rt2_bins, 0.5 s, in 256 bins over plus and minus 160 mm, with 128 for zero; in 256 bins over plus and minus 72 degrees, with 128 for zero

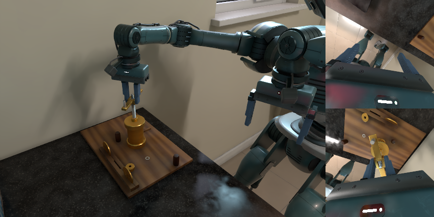R 557 -256 209, 1 -1 -100, 75 -66 1, 26. L 307 98 248, 1 0 -100, 48 -88 0, 110. Base. Camera 733 402 586, -34 -78 -52, -91 40 -1

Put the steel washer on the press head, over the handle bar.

0 128 128 130 128 128 128 163 128 128 128 128 128 128 0 128 128 128
